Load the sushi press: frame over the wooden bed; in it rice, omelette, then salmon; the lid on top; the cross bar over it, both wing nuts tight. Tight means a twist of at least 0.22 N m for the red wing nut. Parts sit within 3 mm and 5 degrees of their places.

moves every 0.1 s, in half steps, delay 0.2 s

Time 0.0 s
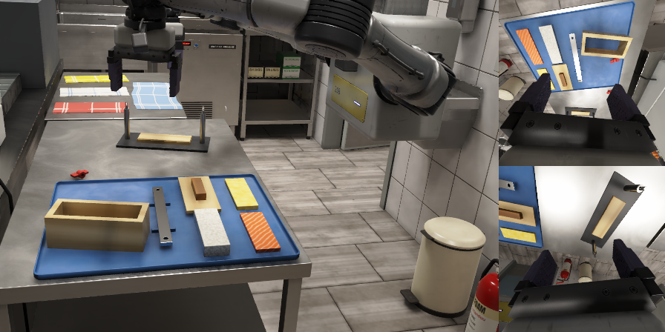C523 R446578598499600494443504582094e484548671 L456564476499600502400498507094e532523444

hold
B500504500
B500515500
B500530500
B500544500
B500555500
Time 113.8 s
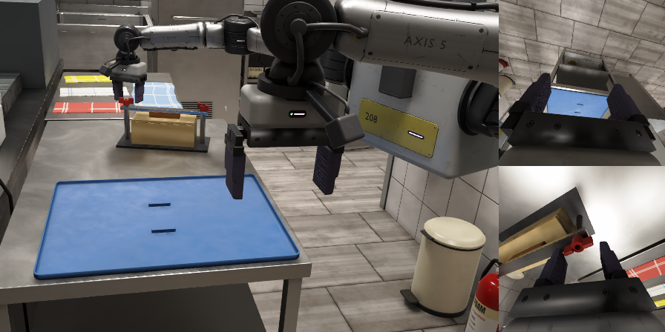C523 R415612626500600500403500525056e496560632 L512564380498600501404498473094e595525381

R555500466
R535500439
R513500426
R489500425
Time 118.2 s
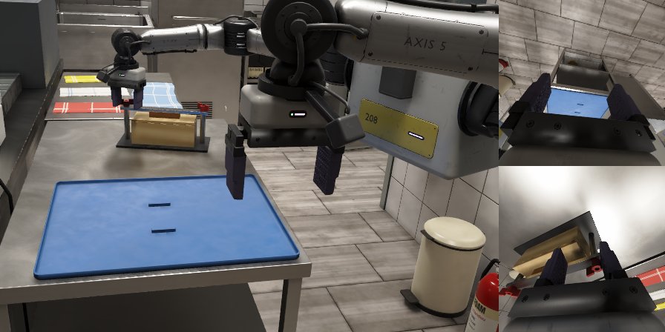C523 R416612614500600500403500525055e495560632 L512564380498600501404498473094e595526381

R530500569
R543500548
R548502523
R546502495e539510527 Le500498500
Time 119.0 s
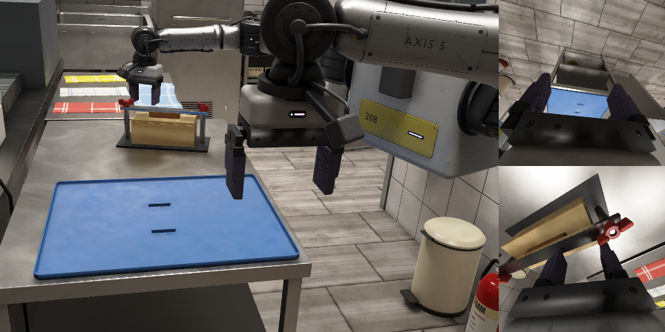C523 R428612624500600500403500526056e507562641 L512564380498600501404498473094e595525381

R470500434
R459500454
R453498475
R454498505
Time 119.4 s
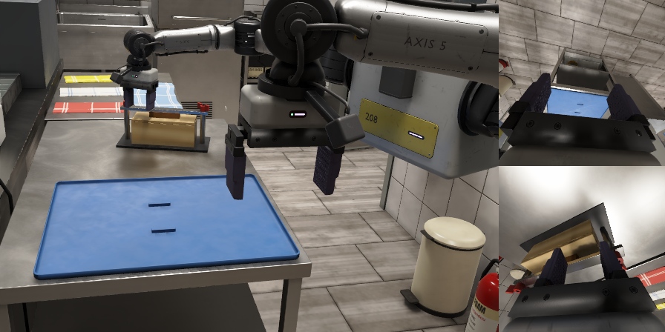C523 R423613610500600500403500525055e500561636 L513564380498600501404498473094e595525381

R461500528
R476500552
R489500562
R492500549
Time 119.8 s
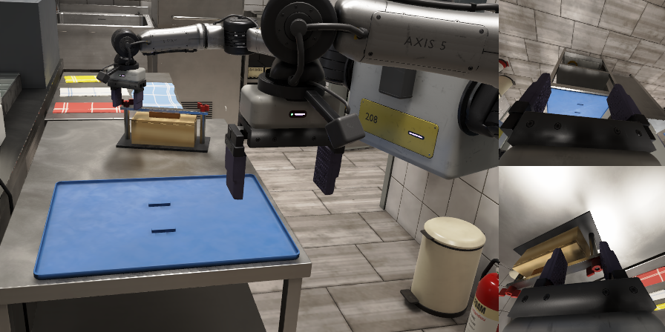C523 R416613614500600499403500525055e495560632 L512564380498600501404498473094e595525381

R489500525
R490500503
hold
hold
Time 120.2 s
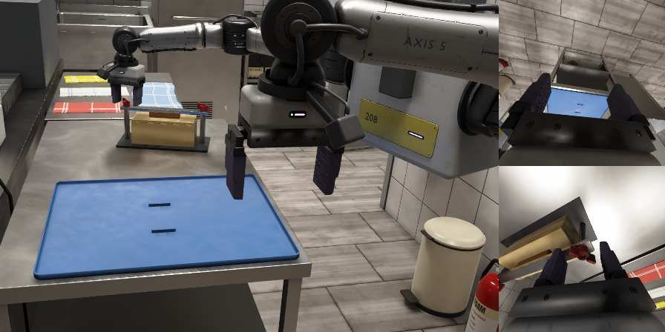C523 R414613620500600500403500525056e495560632 L512564380498600501404498473094e595525381

hold
R498500501500538500494
R500500500500576500500
R500500500500596500500
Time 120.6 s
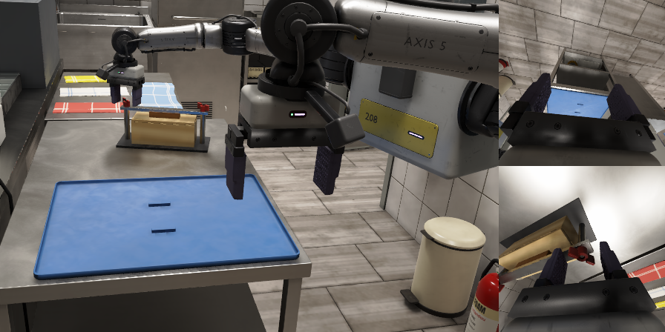C523 R414613620500600500406500533056e495560631 L512564380498600501404498473094e595525381

R500500500500590500500
R500500500500560500500
hold
hold
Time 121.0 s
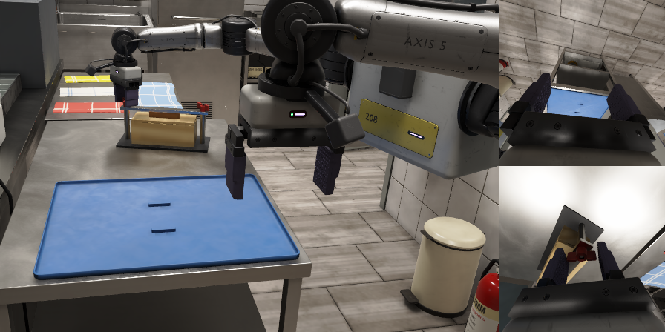C523 R414613620500600500438500578050e495560631 L512564380498600501404498473094e595525381

R500500500500500500492
hold
R500500500500500500492
hold
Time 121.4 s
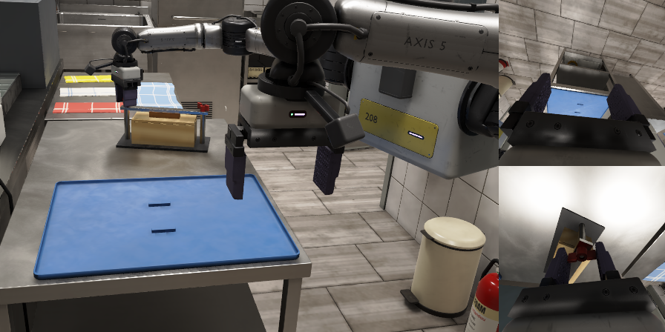C523 R414613620500600500441500581044e495560631 L512564380498600501404498473094e595525381

R500500500500506500492
R500500500500540500500
R500500500500578500500
R500500500500600500500
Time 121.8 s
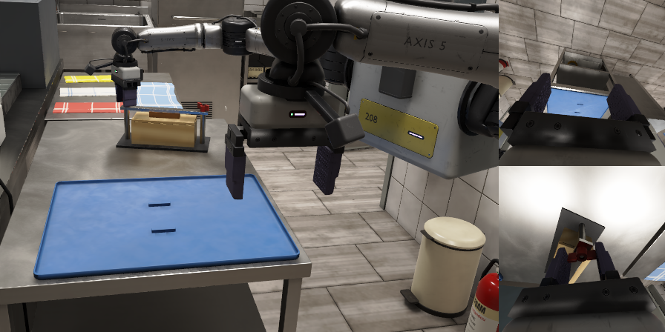C523 R414613620500600500445500583043e495560631 L512564380498600501404498473094e595525381

R500500500499604498500
R500500500499604498500
R500500500500604500500
R500500500500604500500
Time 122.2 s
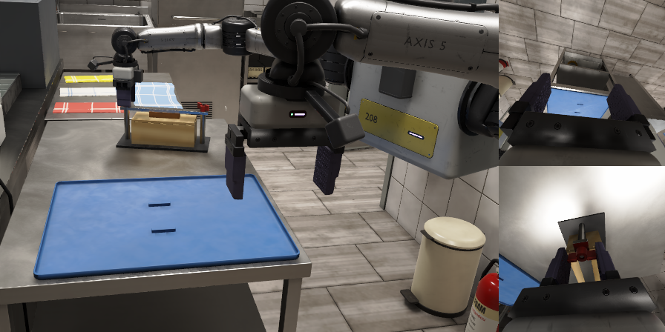C523 R414613620500600500519500598043e495560631 L512564380498600501404498473094e595525381

R498500501498604501500
R498500501498606501500e500492500 Le500500500
R498500501498604501500
R498500501498604501500
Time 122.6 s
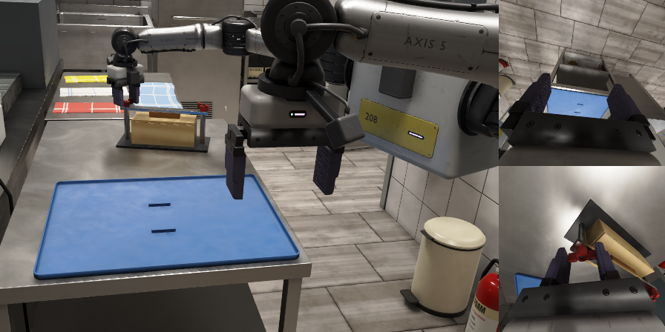C523 R414613620500600500574500568043e495560631 L512564380498600501404498473094e595525381

R498500501498602501500
R498500501498590501500
R498500501498574501500
R498500501500566500500
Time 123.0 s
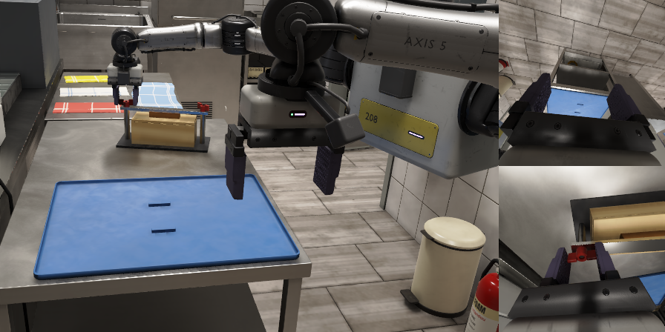C523 R414613620500600500600500496043e494559631 L512564380498600501404498473094e595525381

R500500500500566500500
R500500500500564500500
R500500500500558500500
R500500503500542500500
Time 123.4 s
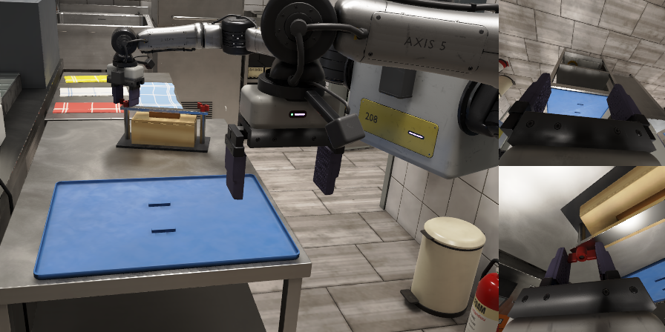C523 R414613620500600500591500458044e494560631 L512564380498600501404498473094e595525381

R501500502500524500500
hold
hold
hold
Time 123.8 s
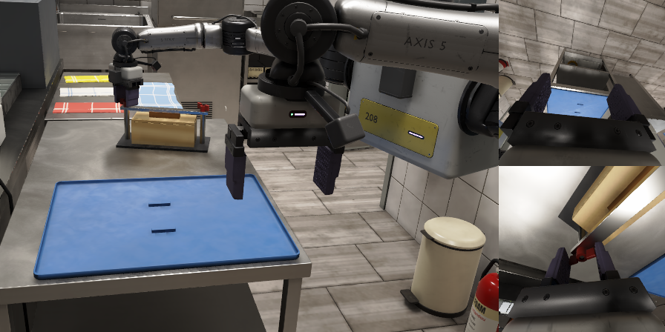C523 R414613620500600500578500437043e495560631 L512564380498600501404498473094e595525381

R500500500500500500513
hold
hold
hold
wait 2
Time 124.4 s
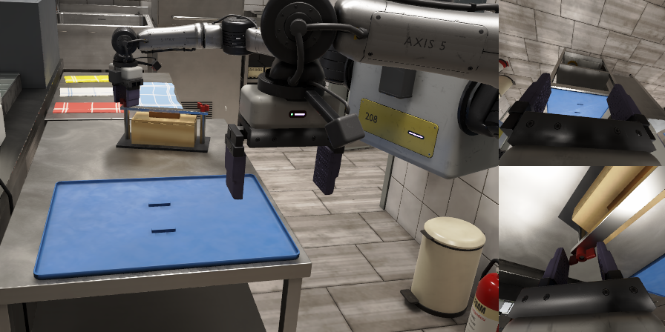C523 R414613620500600500578500437052e495560631 L512564380498600501404498473094e595525381

R500494500
R500482500
R502464499
R507442496
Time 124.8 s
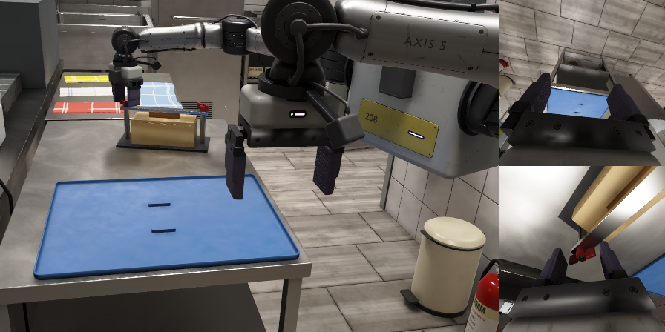C523 R414612620500600500578500437056e495560631 L512564380498600501404498473094e595525381

R522430492500500500538
R537424485
R548428483
R551436480
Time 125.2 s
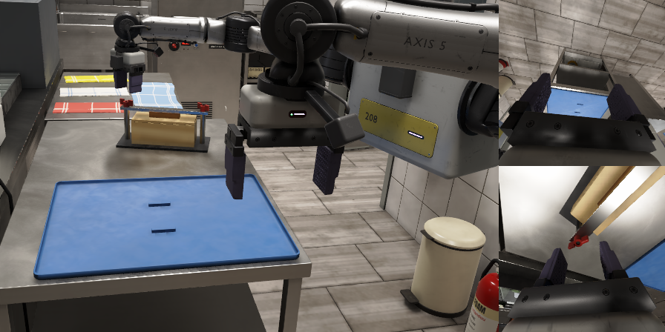C523 R417600619499600500578500437056e496559633 L512564380498600501404498473094e595525381

R545450483
R532468486
R518482493
hold
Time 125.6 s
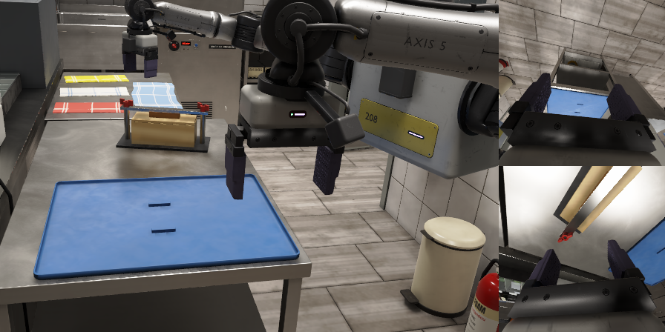C523 R427587615499600500578501437088e503559638 L512564380498600501404498473094e595525381

R502498499
hold
hold
hold
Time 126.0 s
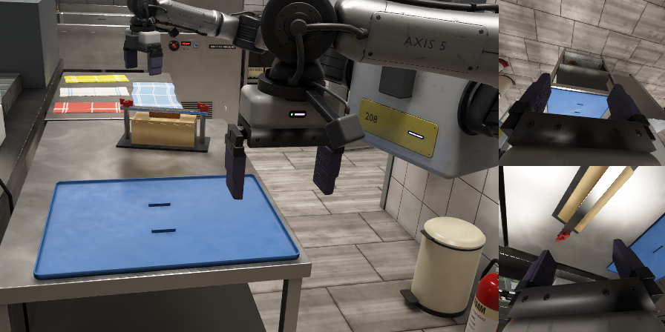C523 R428586614500600500578500437094e504559638 L512564380498600501404498473094e595525381

hold
hold
hold
hold
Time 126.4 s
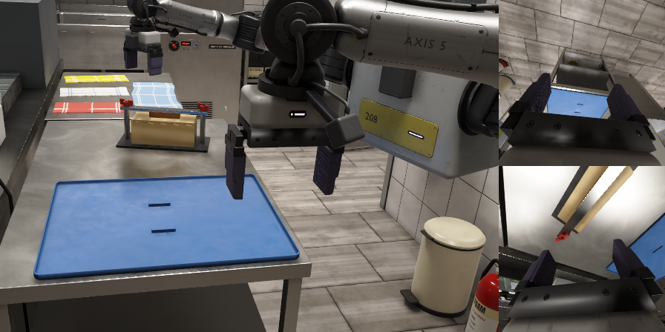C523 R428586614500600500578500437094e504559638 L512564380498600501404498473094e595525381

hold
hold
hold
hold
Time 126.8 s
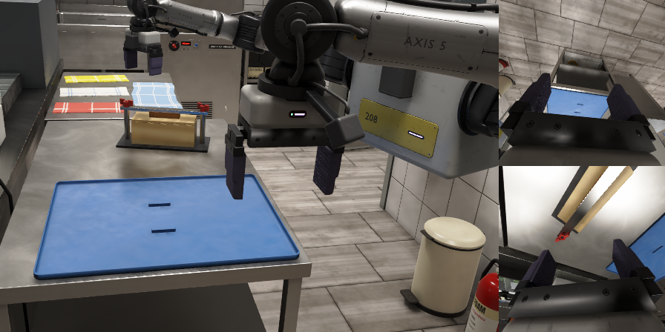C523 R428586614500600500578500437094e504559638 L512564380498600501404498473094e595525381

done
